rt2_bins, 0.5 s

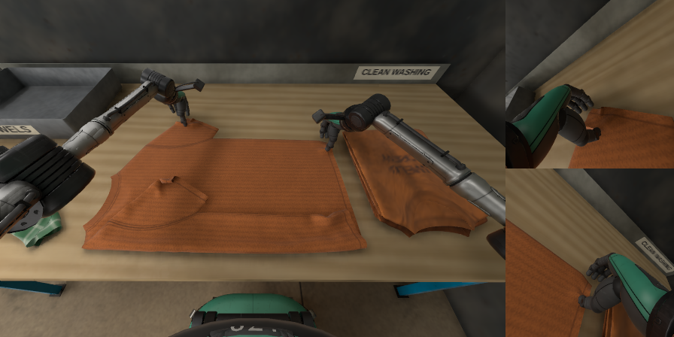R 607 -243 29, 2 -1 -100, 100 0 2, 43, tips 15 18 125, 21 76 126, 4 76 126, -12 77 121, -28 79 109. L 733 252 25, 1 0 -100, -98 -18 -1, 45, tips 14 -17 124, 22 -76 126, 3 -77 126, -12 -77 122, -27 -79 109. Base. Head 0 45. Camera 136 0 486, 61 0 -79, 0 -100 0

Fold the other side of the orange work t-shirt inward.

0 125 129 121 128 128 128 140 128 128 128 128 128 128 128 128 128 128 128 128 128 128 128 125 129 122 128 128 128 139 129 128 128 127 128 127 129 129 127 128 128 128 128 128 128 128 128 128 128 128
